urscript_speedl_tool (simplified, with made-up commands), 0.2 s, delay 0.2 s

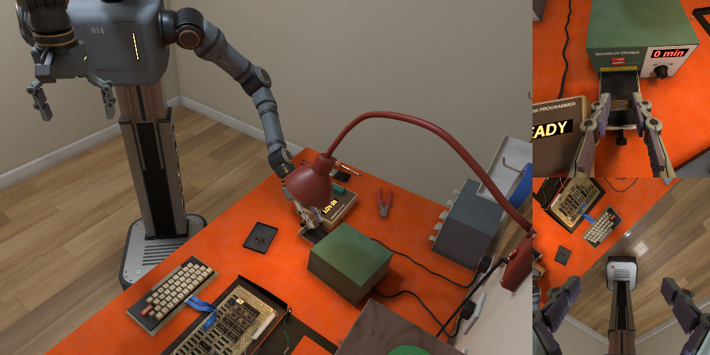R -356 377 647, 0 100 0, -99 0 -13, 106. L 187 866 867, 51 67 -54, -73 0 -68, 31. Camera 1704, 2 62 78, 100 -4 0

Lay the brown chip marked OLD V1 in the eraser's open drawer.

right: speedl(in_tool([0.000, 0.000, 0.000, 0.00, 0.00, 0.00]), a=5)
right: rq_move(0)
left: speedl(in_tool([0.000, 0.000, 0.000, 0.00, 0.00, 0.00]), a=5)
left: rq_move(192)
